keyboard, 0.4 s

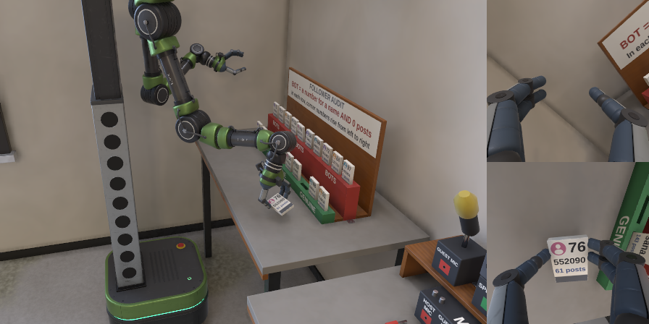R 125 756 1288, 19 94 28, 77 -32 55, 53, tips 0 -34 145, 12 36 147, -12 36 147. L -3 447 2156, 98 -6 19, 17 74 -65, 65, tips 0 42 145, 12 -41 147, -12 -41 147. Base. Camera 824, 1 43 90, 100 -1 0

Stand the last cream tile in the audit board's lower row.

R> a2 r21 w31 i22 e18 l11 x15 thumb 0 -1 0 index 0 1 0 middle 0 1 0
